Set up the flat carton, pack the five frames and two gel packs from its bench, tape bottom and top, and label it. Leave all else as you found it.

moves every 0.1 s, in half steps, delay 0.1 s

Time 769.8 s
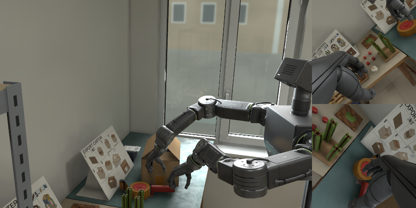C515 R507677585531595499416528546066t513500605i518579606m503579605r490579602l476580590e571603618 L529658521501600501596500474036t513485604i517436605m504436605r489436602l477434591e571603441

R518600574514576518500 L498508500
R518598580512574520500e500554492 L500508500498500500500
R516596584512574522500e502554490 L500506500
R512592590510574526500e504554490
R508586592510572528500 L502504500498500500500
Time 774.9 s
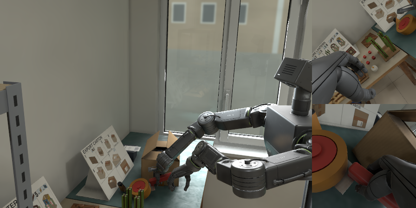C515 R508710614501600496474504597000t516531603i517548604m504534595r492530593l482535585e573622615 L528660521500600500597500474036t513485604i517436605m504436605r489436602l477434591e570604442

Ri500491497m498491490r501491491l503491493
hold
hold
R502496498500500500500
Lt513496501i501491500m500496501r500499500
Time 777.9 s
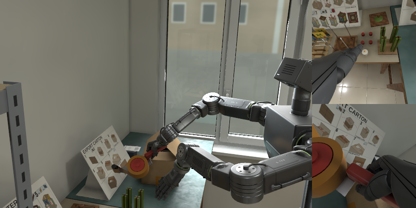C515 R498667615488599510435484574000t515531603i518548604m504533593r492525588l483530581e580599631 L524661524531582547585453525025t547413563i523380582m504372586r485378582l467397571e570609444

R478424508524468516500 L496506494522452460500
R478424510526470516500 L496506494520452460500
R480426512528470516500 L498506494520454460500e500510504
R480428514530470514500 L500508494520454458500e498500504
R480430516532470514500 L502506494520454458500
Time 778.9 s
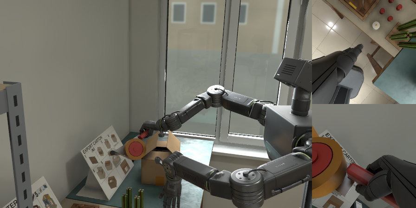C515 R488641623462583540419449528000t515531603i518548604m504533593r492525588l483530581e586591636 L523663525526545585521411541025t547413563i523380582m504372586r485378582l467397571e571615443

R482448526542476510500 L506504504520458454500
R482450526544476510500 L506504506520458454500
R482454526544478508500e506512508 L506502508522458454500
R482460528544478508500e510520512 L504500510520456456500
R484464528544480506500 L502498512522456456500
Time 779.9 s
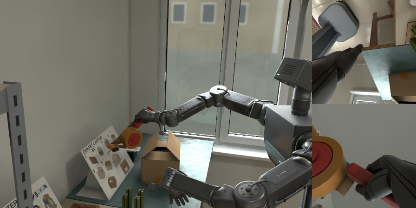C515 R479626635442548565422445471000t515531603i518548604m504533593r492525588l483530581e590592640 L521662530487513598449414505025t547413563i523380582m504372586r485378582l467397571e575625442

R490486524538482498500 L492488518522456456500
R490486524536484496500 L490486518522456456500
R492490520534484496500 L488486518522456458500
R494492516530486496500 L488488514520462464500
R496494512524488496500 L492490510516470472500
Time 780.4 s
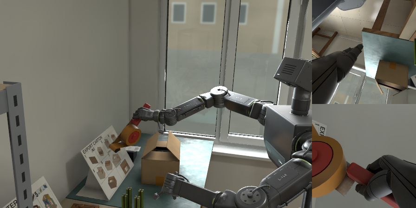C515 R476624640435533569425457450000t515532602i518548604m504533592r492525588l483530581e591593641 L518660534461507592429434475025t547413563i523380582m504372586r485378582l467397571e577629442

L494492506510480482500
hold
hold
hold
hold
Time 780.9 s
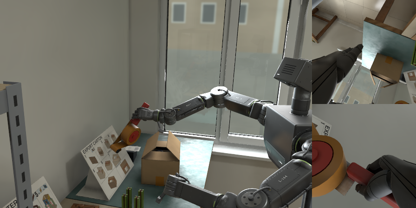C515 R475624641433529568426461445000t515532602i518548604m504532592r492525588l483530581e591594641 L516659535454506588427441466025t547413563i523380582m504372586r485378582l467397571e577630442

hold
hold
R504494496 L506496496
R506492496
L506496496
hold
R504494496
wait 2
B500497499
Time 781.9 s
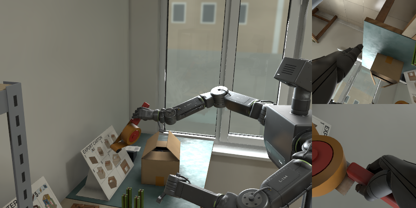C515 R475624641433529568426461445000t515532602i518548604m504532592r492525588l483530581e592593641 L517659535454506588427441466025t547413563i523380582m504372586r485378582l467397571e577630442

B498489494
B496478488
B493466482
B492456477
B490449472
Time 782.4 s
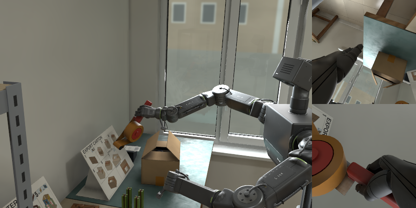C515 R482623657436529571424461448000t515532602i518548604m504532592r492525588l483530581e600593658 L519659550457506590426441469025t547413563i523380582m504372586r485378582l467397571e576630459

B489445470
B488443469
B489443470
B490447471
B491453474
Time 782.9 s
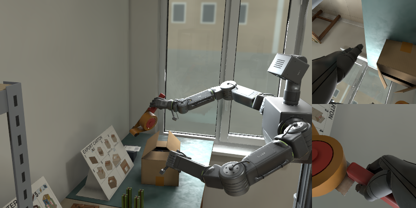C515 R503624707444529578419461456000t515532602i518548604m504532592r492525588l483530581e620593693 L529659596468507594423441478025t547413563i523380582m504372586r485378582l467397571e574630498

B492461479
B494470484
B497482490
hold
hold
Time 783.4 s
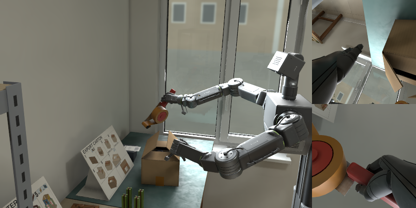C515 R518624733449530581416461462000t515532602i518548604m504532592r492525588l483530581e631593708 L536659621474507596422441483025t547413563i523380582m504372586r485378582l467397571e576630516

R500494494506498498500 L496496496502492492500 B500500500
R502498506510494494500 L496492508504482482500
R506500520516490492500 L494488522506472472500
R504502522520488488500 L490486526510464464500
R500502516522486486500 L482486522512458458500
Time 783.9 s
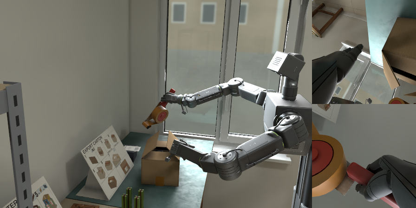C515 R517624734447526581416466457000t515532602i518548604m504532592r492525588l483530581e632594708 L534658622465508593418449473025t547413563i523380582m504372586r485378582l467397571e576631516

R498502510522484486500 L480488516512456454500
R498502506520484486500 L478490514512456454500
R500504508520484486500 L478492516512456454500
R502506508518484484500 L478492518514456454500
R502508508518484484500 L478492518514454454500
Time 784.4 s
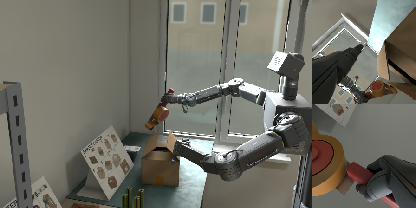C515 R516625736441520578419481444000t515532602i518548604m504532592r492525588l483530581e632594709 L529657625442515580419477446025t547413563i523380582m504372586r485378582l467397571e576632517

R502508506516484486500 L478494516514456452500
R502508504514484486500 L478496514514456452500
R502508500514484486500 L476498514514456452500
R502508500512484486500 L478500514514456454500
R500510498512484486500 L478504514514456454500
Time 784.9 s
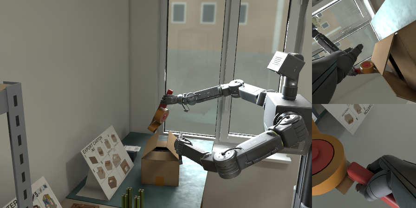C515 R516628738435519574425496434000t515532602i518548604m504532592r492525588l483530581e633597709 L523657629428530563437508423025t547413563i523380582m504372586r485378582l467397571e574630519

R502512498510484486500 L480504514516458454500
R500512494510484486500 L480508514516458452500
R506512498508486486500e500572496 L482510514516458452500
R508512500508486486500 L484512514518458452500
R510512502506486488500 L484512514518458454500
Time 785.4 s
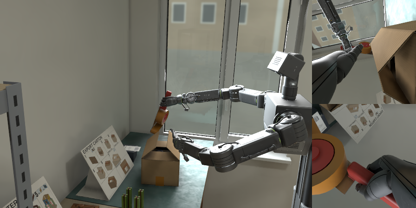C515 R515631738429521567433507426000t516533602i518548604m504532592r492525588l483530581e633608709 L519659632425548545468533411025t547413563i523380582m504372586r485378582l467397571e572625525

R508512500506484488500 L486514516518458454500
R506512496504482490500 L488516516518460454500
R504512494504482490500 L492518516520460452500
R502512490502482490500 L494520516520460452500
R502512490502482490500 L496522518522460452500
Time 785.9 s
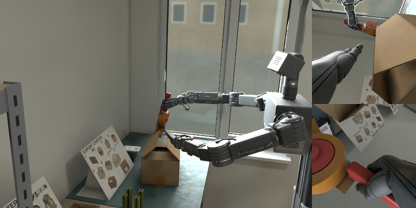C515 R515635738424525560442515420000t516533602i518549604m504532592r492525588l483530581e632614707 L516663635433566532506549413025t547413563i523380582m504372586r485378582l467397571e571625532

R504514490502482488500 L498522518522460454500
R504514490500482488500 L500522518522460454500
R504516488500482490500 L504524520522460454500
R504516488500482490500 L506524522522460454500
R504516486500482490500 L506524520522460456500
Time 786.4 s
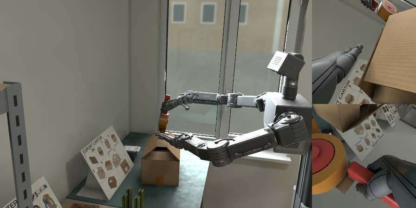C515 R515639737419530550453519414000t516533602i518549604m504532592r492525588l483530581e629615705 L515668639448581527544553427025t547413563i523380582m504372586r485378582l467397571e573630540

R504512488498486492500 L508520518520466462500
R504508488498488494500 L508516514516474470500
L508510508512484480500
hold
R504496494
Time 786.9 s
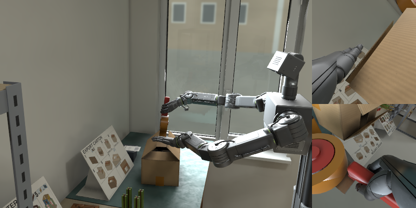C515 R515642735416534543462520410000t516533602i518549605m504532592r492525588l483530581e626616704 L517673642463588529568547444025t547413563i523380582m504372586r485378582l467397571e575633546

hold
L502498496
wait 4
L502496496
hold
hold
R502498490500500498500 L502510496e500498508
R502502484500502496500 L502524494500498500500
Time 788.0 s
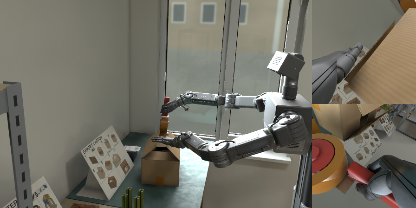C515 R515642735416534542462520410000t516533602i518549605m504532592r492525588l483530581e626616704 L517673643463588529569547445025t547413563i523380582m504372586r485378582l467397571e575633546

R500506476498502494500 L502540494
R498510470498502494500 L502554494
R498512466496504494500 L502560494
R498512464496504494500 L502564492
R498512464496504494500 L504568492
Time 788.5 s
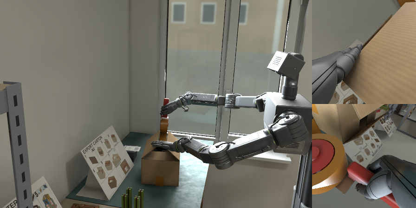C515 R514645731418538543461520410000t516533602i518549605m504532592r492525588l483530581e626616704 L516681642463588529570547446024t546412562i523379580m504372586r485378582l467397571e578638548

R498512464496504492500 L504570492
R496512464496504492500 L502568492
R496512464496504494500 L502566492498498500500i499501502
R496508462496502494500 L502554494t502502502
R498502458 L502538494i499503503
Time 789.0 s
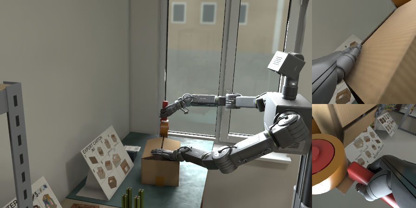C515 R513648725421543544460519410000t516533602i518549605m504532592r492525588l483530581e627616704 L516693641463588529570547446025t545412561i523377579m504371586r485378582l467397571e583644552

R498496454 Lt503502502l500501501
R498494454 L502514494i498503503l500501501
R498494458 Lr500501501
R498494464 Lt503502501r500501502
L502510494500500500500i499503504m499501502l499501501
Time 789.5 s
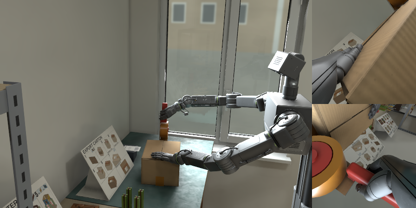C515 R513648717422544545460519411000t515532602i518548604m504532592r492525588l483530581e627614705 L516696641463588529570547446025t546412563i522379580m504370584r485378581l467397571e584645553

hold
Lr501500500
Lm500502503r501501501
Lm500504504
Lr500501500l500501502
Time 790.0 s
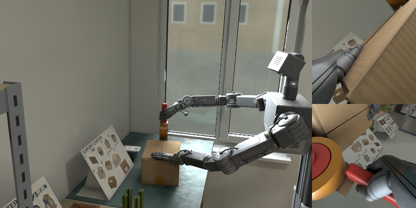C515 R512648716422543545460520411000t515532602i518547604m504532592r492525587l483530581e627614705 L516696641463588529570547446025t546413563i523379581m504371585r485377581l466397571e584645553

Lt504502500m500505505r500501501
R502496490 Lm500501500r500501501l500499500
R502496480
R502496474 Lt503501500i499501501m499500499
R502494474 Lm499501499r499500500
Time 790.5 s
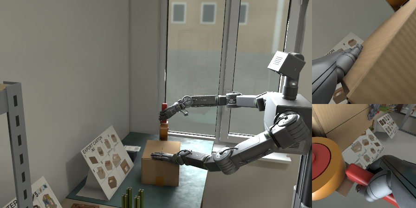C515 R512648715422543545460520411000t514531602i518547604m504532592r492525587l483530581e628614705 L516696641463588529570547447025t546413562i522380582m504372586r486378582l466396571e584645553

Ri499492497 Lm499501499
Lt503502501m499501499
Ri499491496 Lm499501499
Lt504502501m500501498
R502496492 Lt503501501
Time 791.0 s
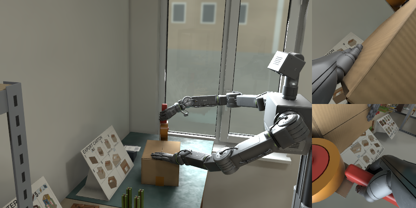C515 R512648713422543545460521411000t514530603i518545603m504532592r492525587l483530581e628613705 L516696641463588529570547446025t546413563i522380581m503371586r485378581l466396571e584645553

R502494492 Lm500500497r500501501
R502482492 Lt502501501m500500498l501502502
R502468490494504500500 Li500502502m500501501
R502450490 Li500503502m500501503l501502501
R502438488496506502500 L500510494t502501501r501501502l500500499
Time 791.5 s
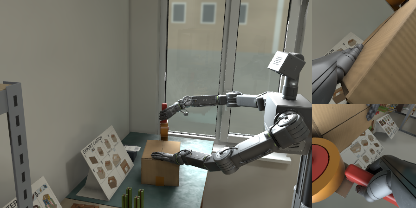C515 R512646713422543546459521411000t514531603i518545603m504532592r492525587l483530581e628612706 L516696641463588529570547446025t548413562i522379581m503372584r485378581l466397572e584645553

R502436482500506502500 Lm500500502
R502438472504504502500 Li500503503l500501501
R500450456510504500500 Lt502501501i500503504r501501501l500500501
R496460442516502498500 Lt501501501
R494474432522502498500 Lt500501501r500501501
